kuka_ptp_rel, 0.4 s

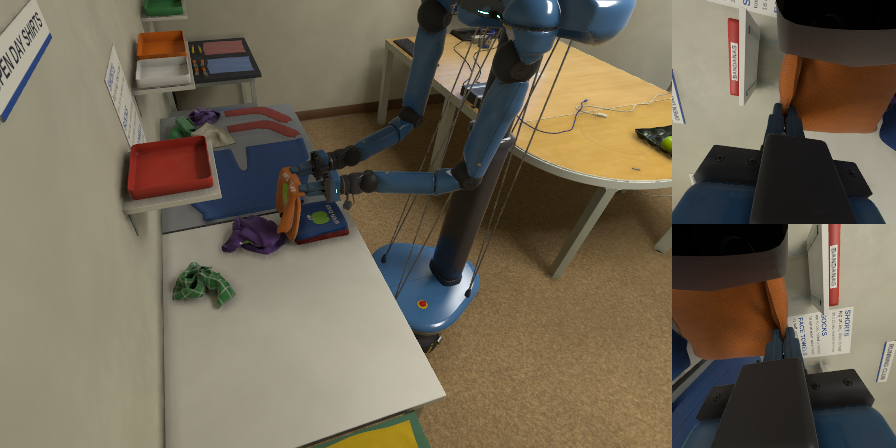R joints -22 0 87 -94 -15 4, 625 -52 226, 99 13 -3, 3 1 100, 7. L joints -23 -1 88 -93 -16 4, 623 55 226, 99 -11 -3, -3 0 -100, 7. Torso joints 766. Base. Camera 863 1047 1023, -25 -69 -68, -95 32 3

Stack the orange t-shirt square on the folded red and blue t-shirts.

R: PTP_REL {A1 -1.98, A2 -4.21, A3 2.84, A4 0.66, A5 -1.96, A6 -0.24}
R: GRIP(1.3)
L: PTP_REL {A1 -2.29, A2 -4.01, A3 2.34, A4 -0.89, A5 -2.64, A6 1.27}
L: GRIP(5.2)
